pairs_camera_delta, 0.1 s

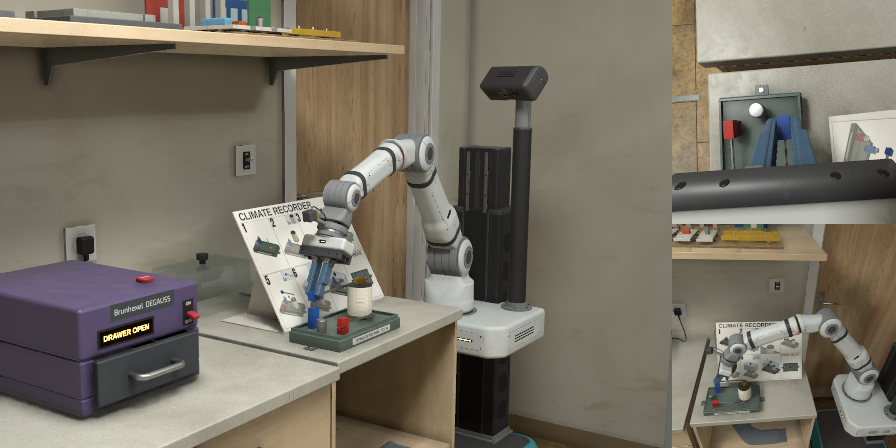R -46 146 1961, -27 93 -24, -83 -9 56, 14. Camera 555, 0 -99 -15

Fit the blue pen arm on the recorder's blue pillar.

position x=+0 y=+4 z=+0 grip=-5
